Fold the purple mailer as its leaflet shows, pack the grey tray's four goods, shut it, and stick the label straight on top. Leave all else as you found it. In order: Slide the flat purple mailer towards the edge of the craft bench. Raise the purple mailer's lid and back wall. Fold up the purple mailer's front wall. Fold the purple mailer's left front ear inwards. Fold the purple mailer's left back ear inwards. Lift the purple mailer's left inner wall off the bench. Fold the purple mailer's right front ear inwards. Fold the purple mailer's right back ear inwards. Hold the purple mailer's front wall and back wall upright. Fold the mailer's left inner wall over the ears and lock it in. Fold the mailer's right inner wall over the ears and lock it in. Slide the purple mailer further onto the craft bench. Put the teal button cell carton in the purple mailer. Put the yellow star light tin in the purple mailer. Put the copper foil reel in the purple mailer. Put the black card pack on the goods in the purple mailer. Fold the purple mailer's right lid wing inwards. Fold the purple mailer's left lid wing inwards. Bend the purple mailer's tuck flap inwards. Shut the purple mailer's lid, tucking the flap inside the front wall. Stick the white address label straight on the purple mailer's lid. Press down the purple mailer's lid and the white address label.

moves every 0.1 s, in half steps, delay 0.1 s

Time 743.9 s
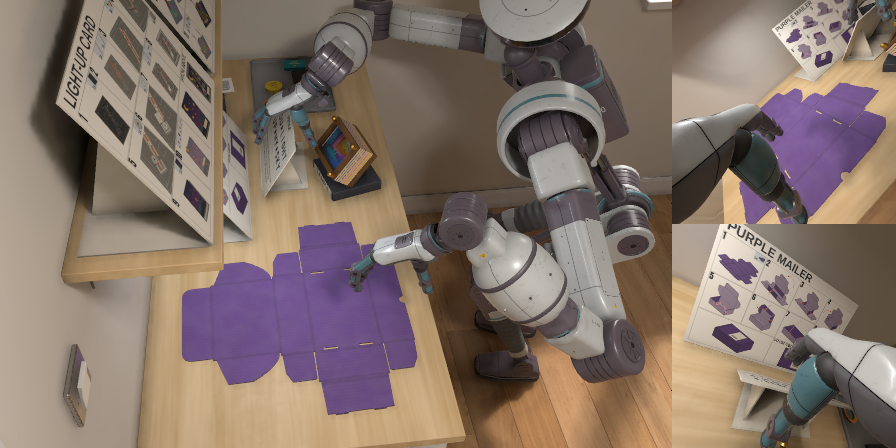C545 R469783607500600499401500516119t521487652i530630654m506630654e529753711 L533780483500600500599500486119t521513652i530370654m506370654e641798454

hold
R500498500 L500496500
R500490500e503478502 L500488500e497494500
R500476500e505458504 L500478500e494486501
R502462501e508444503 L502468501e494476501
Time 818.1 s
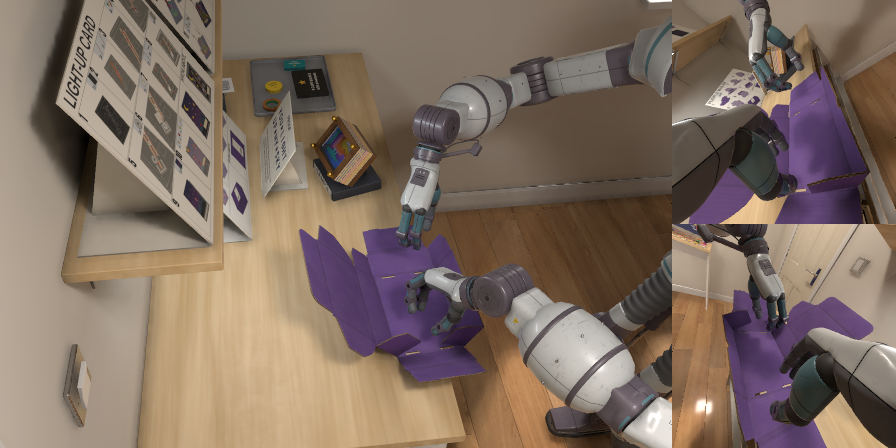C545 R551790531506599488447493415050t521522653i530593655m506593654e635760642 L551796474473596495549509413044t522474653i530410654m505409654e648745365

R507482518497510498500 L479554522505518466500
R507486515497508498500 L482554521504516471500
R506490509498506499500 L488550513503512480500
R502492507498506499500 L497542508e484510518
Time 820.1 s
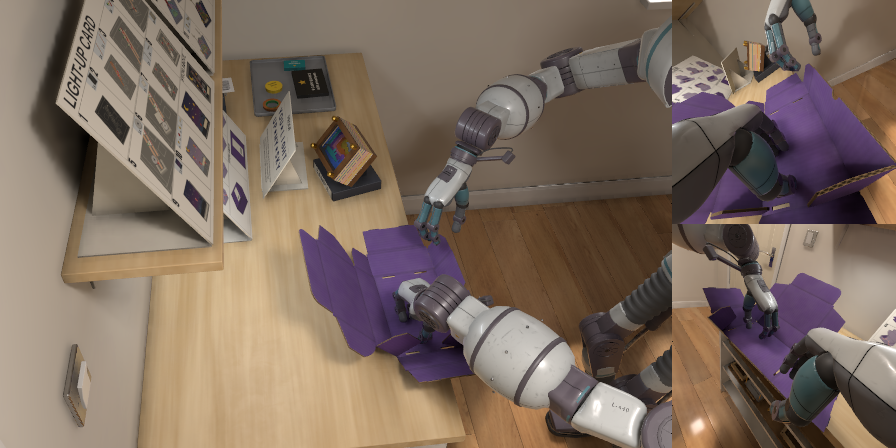C545 R567799538507597477419492442050t521523653i530593655m506593654e658762652 L547811480500600500535500406044t521475653i530410655m505409654e633747376

R460538473505476506500
R439504485502494504500
R427476489502512501500
R426468476500526500500
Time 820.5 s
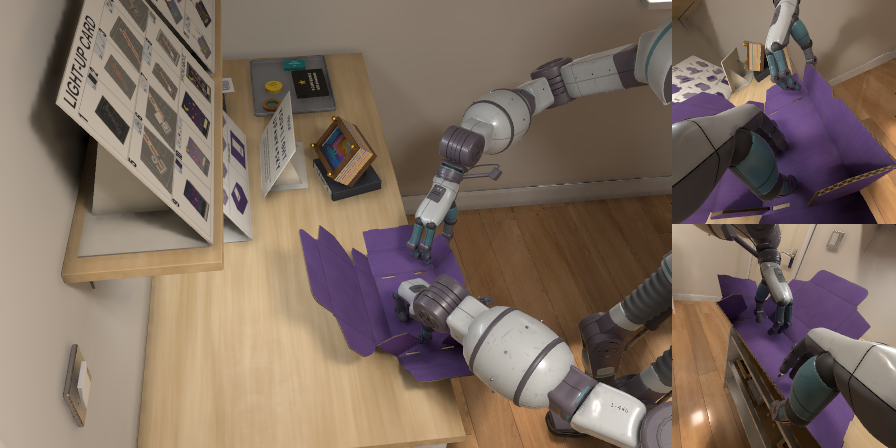C545 R559806533506598481427492432050t522522653i530593655m506593654e650765646 L547811480500600500535500406044t521475653i530410655m505409654e633747376

R440474454502532497500
R461482432505534494500 Li500499500
R485496422509532491500t500502500
R512512422509530487500t500503500
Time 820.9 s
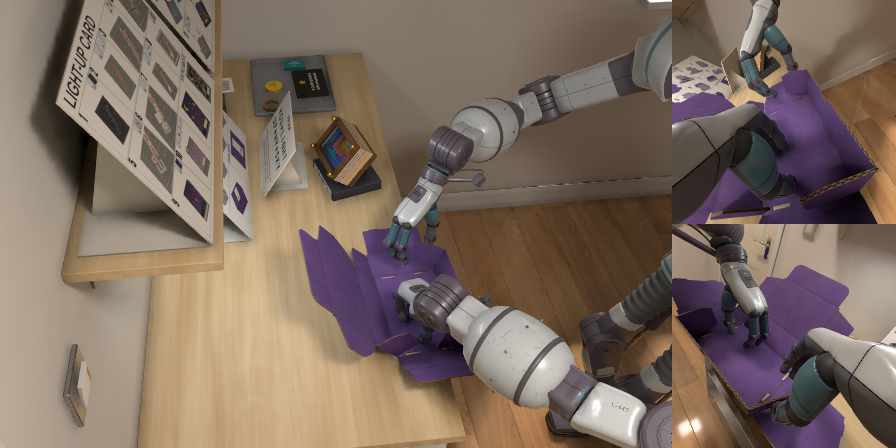C545 R547801525506598481415495447052t521521653i530593655m506593654e641773633 L547811480500600500535500406045t521475653i530410654m505409654e633747376

R530524435511526485500 Li500499501
R536528454507522488500t502503500
R529522474505514494500
Rt502500501
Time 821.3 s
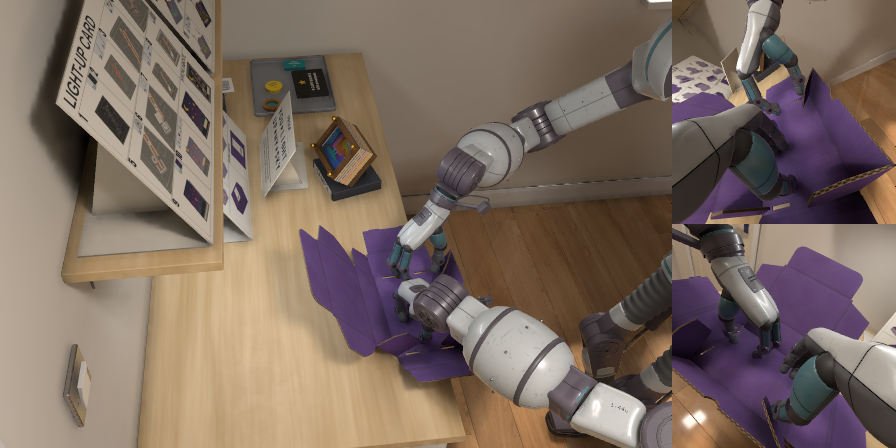C545 R552805512512598485407506464049t520524653i530593655m506593654e637781618 L547811480500600500535500406044t521474653i530410655m505409654e633747376

hold
Rt501498500
hold
Rt500498500 Lt501498500
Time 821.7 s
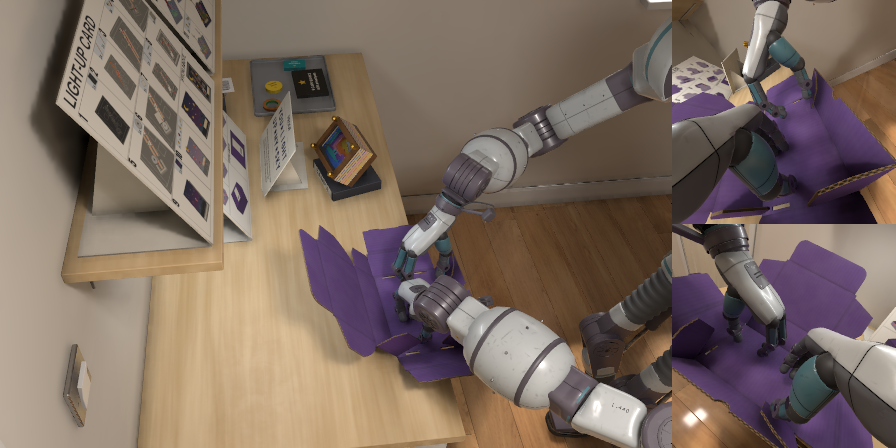C545 R554806511512598486406507466048t522525654i530593655m506593654e638783617 L547811480500600501535501406044t521474653i530410655m505409654e634747376

Rt500498500
R498504499t500498500 Lt501498501
Rt500498500 Li500498500
Rt500498500
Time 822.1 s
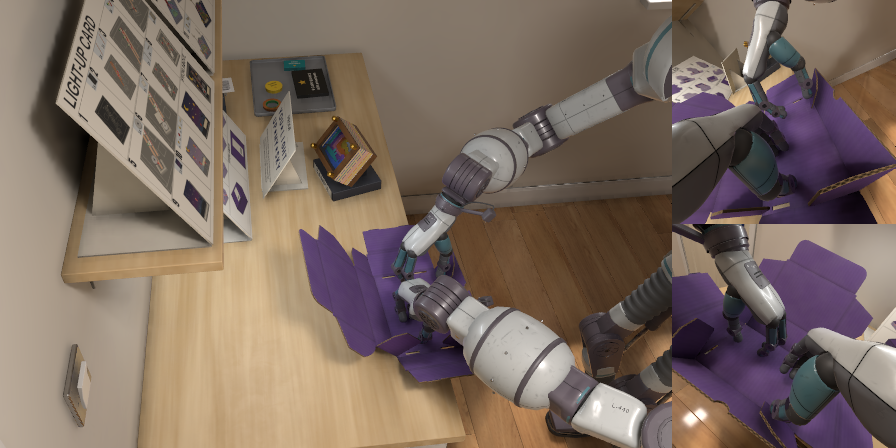C545 R554806511512598486406507466049t522523653i530593655m506593654e638783616 L547811480500600501535501406044t521474653i530410655m505409654e634747376

hold
hold
R482488514498494503500 Li500499500
R468476531496486509500t499499500 Lt501499499
